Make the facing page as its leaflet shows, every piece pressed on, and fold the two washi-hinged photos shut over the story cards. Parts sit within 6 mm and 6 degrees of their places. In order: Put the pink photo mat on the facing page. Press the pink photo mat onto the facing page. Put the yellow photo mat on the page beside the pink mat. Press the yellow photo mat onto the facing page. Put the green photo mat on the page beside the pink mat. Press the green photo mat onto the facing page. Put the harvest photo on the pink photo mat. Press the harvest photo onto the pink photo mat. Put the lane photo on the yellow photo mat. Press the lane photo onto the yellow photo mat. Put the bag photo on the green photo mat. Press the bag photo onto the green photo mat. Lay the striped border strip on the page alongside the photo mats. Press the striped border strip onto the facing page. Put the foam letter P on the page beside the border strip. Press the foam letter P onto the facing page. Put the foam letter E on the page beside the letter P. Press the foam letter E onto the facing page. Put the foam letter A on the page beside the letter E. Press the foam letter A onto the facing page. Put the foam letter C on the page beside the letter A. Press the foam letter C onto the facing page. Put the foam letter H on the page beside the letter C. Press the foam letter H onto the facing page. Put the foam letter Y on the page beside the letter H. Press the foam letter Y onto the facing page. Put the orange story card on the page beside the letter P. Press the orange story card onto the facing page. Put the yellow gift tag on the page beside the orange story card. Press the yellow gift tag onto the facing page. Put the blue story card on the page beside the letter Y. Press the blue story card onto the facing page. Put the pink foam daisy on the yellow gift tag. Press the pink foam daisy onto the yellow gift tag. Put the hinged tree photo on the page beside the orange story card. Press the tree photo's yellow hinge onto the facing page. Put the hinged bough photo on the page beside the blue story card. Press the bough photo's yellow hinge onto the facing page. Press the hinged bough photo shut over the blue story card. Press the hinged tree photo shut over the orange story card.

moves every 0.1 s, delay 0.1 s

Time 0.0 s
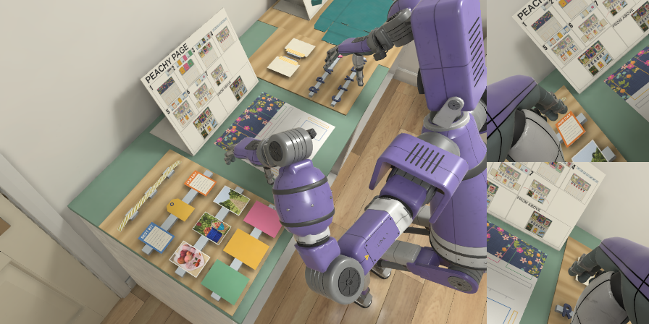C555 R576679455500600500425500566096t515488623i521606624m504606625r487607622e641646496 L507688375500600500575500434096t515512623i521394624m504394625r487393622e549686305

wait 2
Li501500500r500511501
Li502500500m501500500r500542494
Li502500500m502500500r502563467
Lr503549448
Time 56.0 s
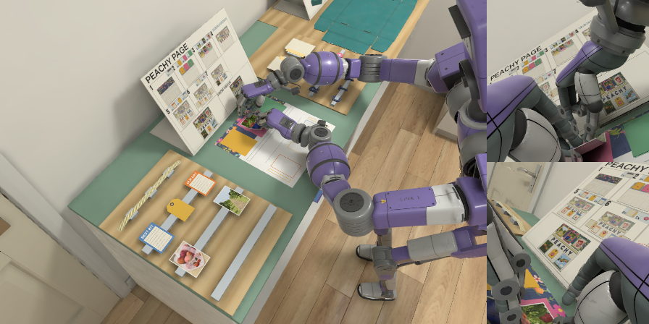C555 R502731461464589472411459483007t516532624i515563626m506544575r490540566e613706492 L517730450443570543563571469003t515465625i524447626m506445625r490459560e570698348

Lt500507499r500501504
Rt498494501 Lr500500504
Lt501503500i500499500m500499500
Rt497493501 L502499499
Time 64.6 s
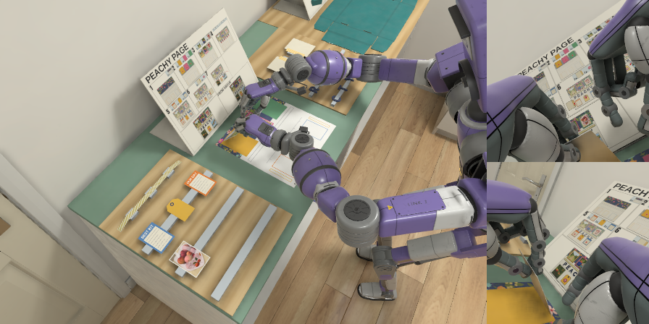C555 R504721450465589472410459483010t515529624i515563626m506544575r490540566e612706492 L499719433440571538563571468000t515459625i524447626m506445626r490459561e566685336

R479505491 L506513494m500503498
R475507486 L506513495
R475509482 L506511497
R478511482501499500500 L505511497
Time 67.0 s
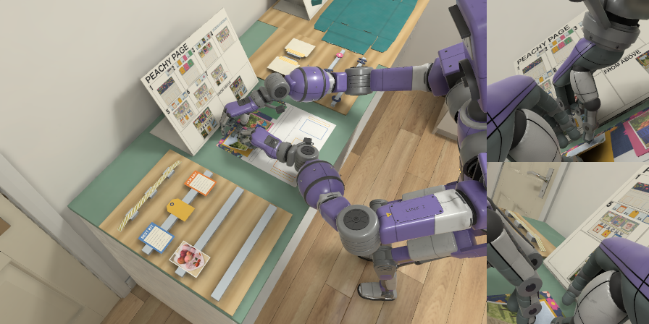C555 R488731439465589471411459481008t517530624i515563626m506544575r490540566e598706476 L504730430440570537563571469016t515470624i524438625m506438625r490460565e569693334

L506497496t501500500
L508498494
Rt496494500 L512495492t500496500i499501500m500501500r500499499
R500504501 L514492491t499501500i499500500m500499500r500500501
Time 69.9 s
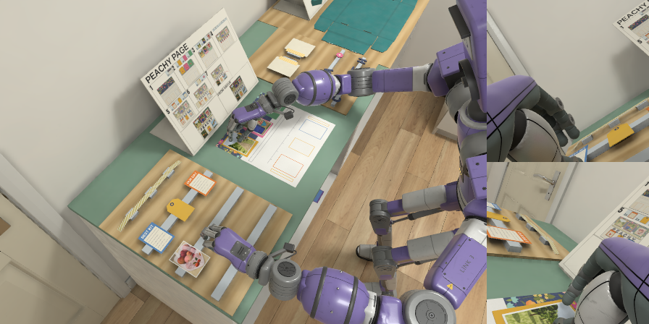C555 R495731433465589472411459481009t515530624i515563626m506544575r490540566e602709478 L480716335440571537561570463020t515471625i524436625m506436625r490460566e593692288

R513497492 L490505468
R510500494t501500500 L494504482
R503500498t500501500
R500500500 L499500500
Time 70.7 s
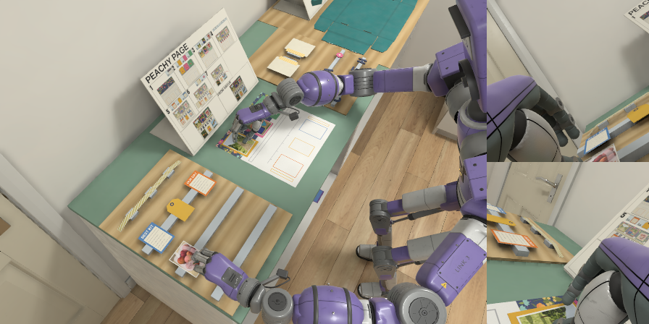C555 R498730431465589472411459481009t515530625i515563626m506544575r490540566e604710479 L476719323440571538560571463020t515471625i524436625m506436625r490460566e591696292

R500508500 L497524499509499496500
R500504500t500499500 L497521499508499496500
R500498500 L496514500505499497500
R501493499t500497500 L496508502502500499500
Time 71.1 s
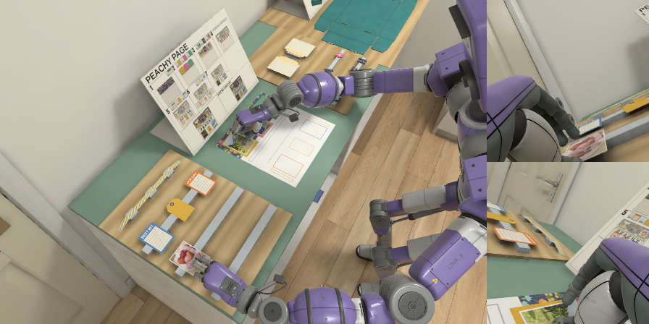C555 R498731431465589471411459481007t515532624i515563626m506544575r490540566e604711479 L476727323443569545565571472020t515471625i524436625m506436625r490460566e589700297

R507493495 L497503502
R512498492t500499500 L497500502
R510506494 L496500502
R504510498 L495500503t500498500i500501500
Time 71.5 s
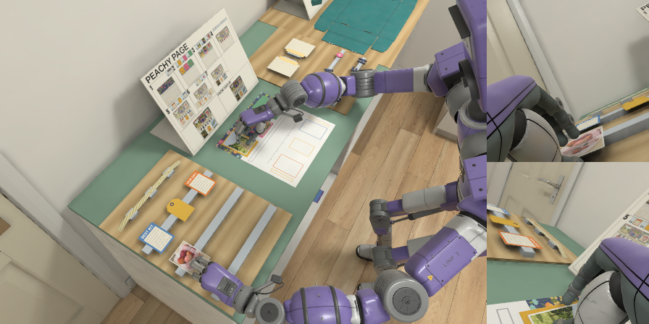C555 R502730428465589472411459481010t515529624i515563626m506544575r490540566e605712479 L474729324444569546565571473019t515471625i524436625m506436625r490460566e587701299

R501508499 L495499504497500501500i500502500m500502500
R500504500 L496498504495500503500t500496500i500503500m500503500
R499496500 L497499504493500503500t500494500i500505500m500505500
R500488501 L498501504492500503500t500494500i500506500m500505500
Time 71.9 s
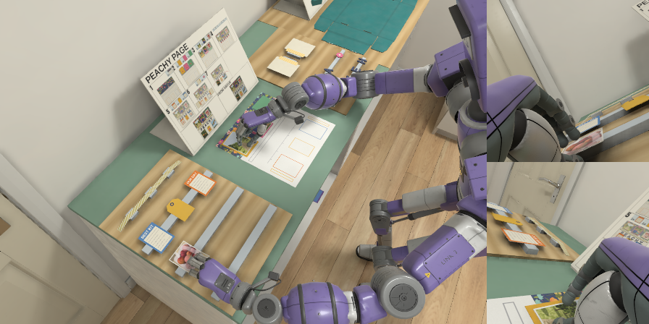C555 R502731428465589471411459481008t515531624i515563626m506544575r490540566e606713479 L472729325442569543563571470014t515468625i524439626m506438625r490460566e585701301

R505485510 L498499503493500503500t500494500i500506500m500505500
R511487522 L499499502495500503500t500494500i500506500m500506500
R517491535 L499499501497500502500t500494500i500506500m500506500
R521492544e525488534 L499500501m500506500
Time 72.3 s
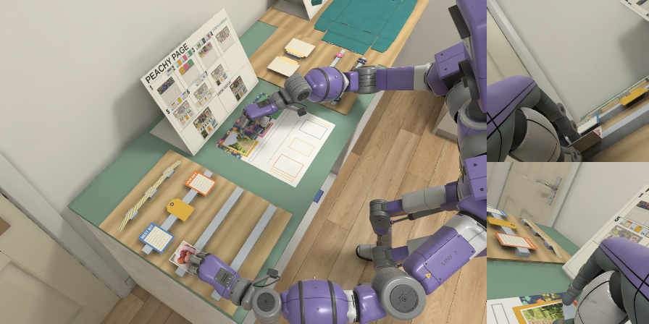C555 R504727432465589472411459481009t515529624i515563626m506544575r490540566e608711483 L471728326440571537561571464002t515462625i524445626m507444626r490460566e586700301

R523494548 L499495501t500495498i499502499m500501499r500500499
R522494547 L498489501t500494497r500500497
R523495548 L498481501t501491497i499504498m499503498
R523495547 L498478502r500500497
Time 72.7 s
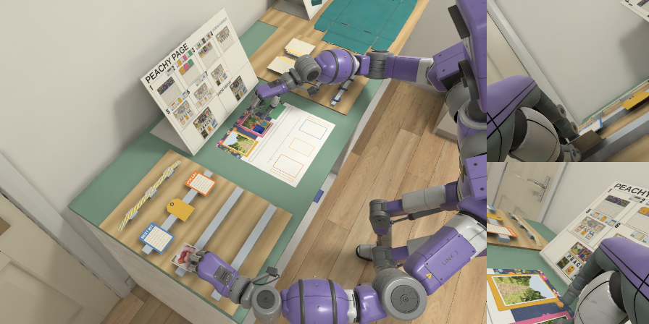C555 R514723454465589472411459481010t515529624i515563626m506544575r490540566e619706497 L471725327439571536560571463000t515459624i524447626m507446625r490460564e586699300

R523496547 L499484501t501493499r500499497
R522497547 Li499504499
R522497548 L500499500
R522497547
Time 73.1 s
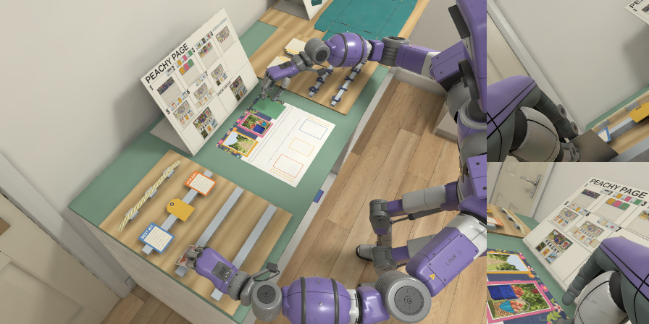C555 R524722475465589472411459481010t515529624i515563626m506544575r490540566e633700507 L470720327439571536561571463000t515459625i524447626m506446626r490459561e586696298

R519499539
R515500531
R508500517
hold
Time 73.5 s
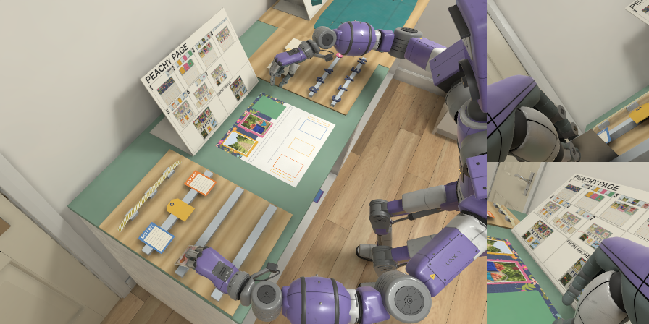C555 R531721490465589471411459481010t515529624i515563626m506544575r490540566e642695512 L470720327439571536560571463000t515459625i524447626m506446626r490459561e586696298

R500501500
hold
L500498502
L502488510
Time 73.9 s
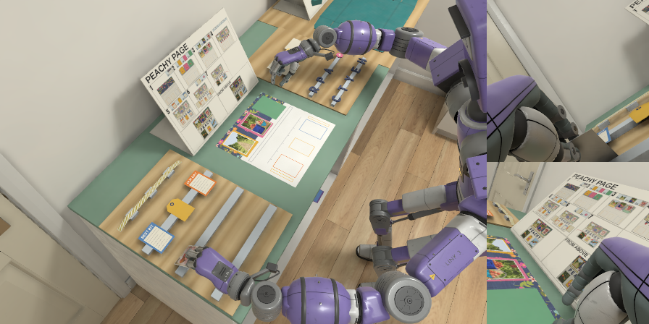C555 R532721490465589471411459481010t515529624i515563626m506544575r490540566e643694512 L470720327439571536560571463000t515459625i524447626m506446626r490459561e586696298

L505478521
L510477536
L515481547
L517487551500501500500
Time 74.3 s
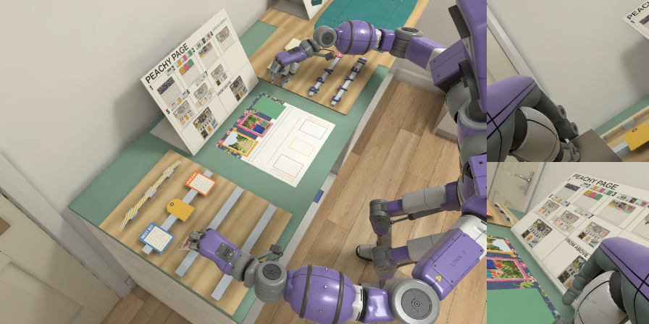C555 R532721490465589471411459481010t515529624i515563626m506544575r490540566e643694512 L473712338439571536561570463000t515459625i524447626m506446626r490459561e587692294

L517491549
L518494551
L520496552
L520499552500501499500
